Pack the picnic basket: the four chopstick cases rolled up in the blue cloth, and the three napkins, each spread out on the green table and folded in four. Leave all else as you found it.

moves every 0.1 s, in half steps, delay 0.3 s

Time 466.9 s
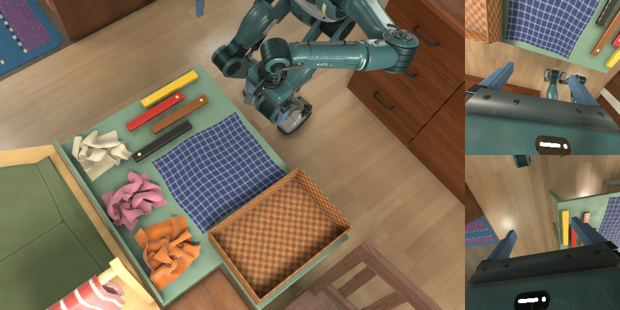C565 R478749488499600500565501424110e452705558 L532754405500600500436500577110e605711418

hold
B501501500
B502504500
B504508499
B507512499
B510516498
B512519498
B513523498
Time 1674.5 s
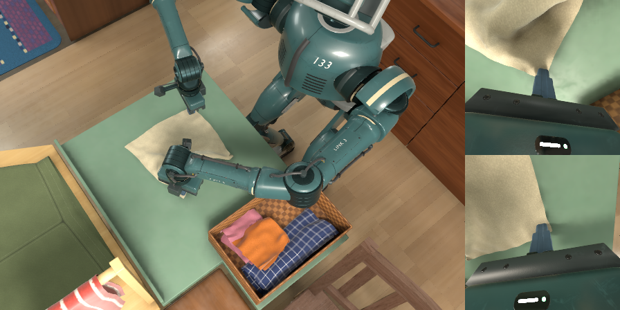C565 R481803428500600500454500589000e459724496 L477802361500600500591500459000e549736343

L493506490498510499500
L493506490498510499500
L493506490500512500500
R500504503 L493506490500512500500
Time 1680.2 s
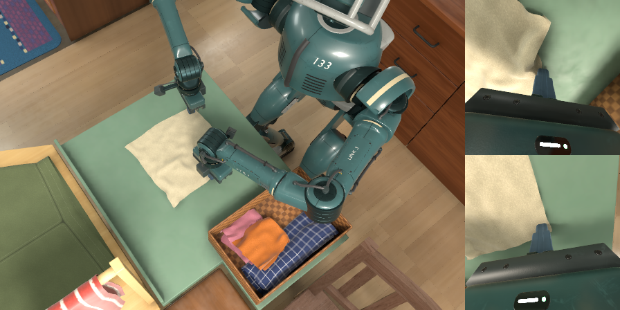C565 R481803429500600500454500589000e459724497 L498802374499600500567501425000e560735334

hold
hold
hold
L502500497501496498500
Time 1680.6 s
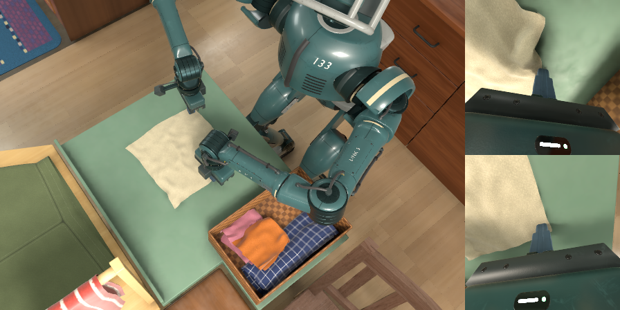C565 R481803429500600500454500589000e459724497 L499802372499600500567501425000e561735333

L504494498500492497500
L503482500500484497500
L502474501501476498500
L504476501500468500500
L506482502500466500500
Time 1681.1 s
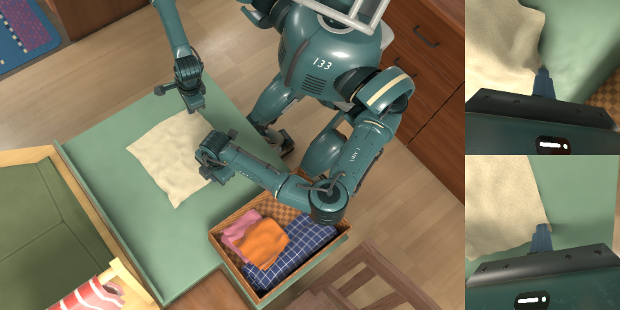C565 R481803429500600500454500589000e459724497 L500801372500600500570500428000e562735332

L508486503500464500500
L509490504503464500500e508488496
L511494505504464501500
L511494505504464501500
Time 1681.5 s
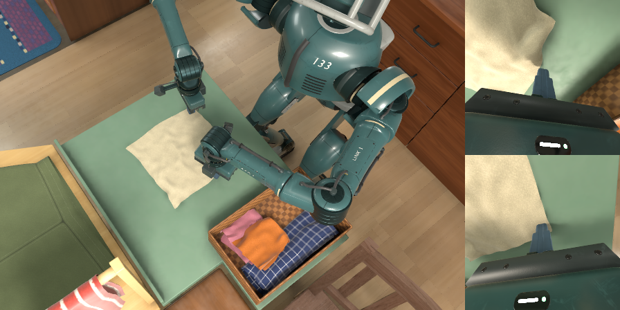C565 R481803429500600500454500589000e459724497 L501796373500600501585500447000e563732332

L512494504504464501500
L511494505504464501500
L511496505506464502500
L511498505506466502500
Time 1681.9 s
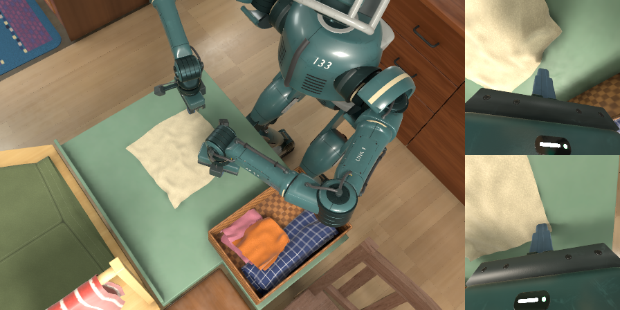C565 R481803429500600500454500589000e459724497 L503795374499600503596502472000e565731331

L509500504504464501500
L506500505506464499500
L505500506507466500500e512498494
L508502506507466500500e511496495
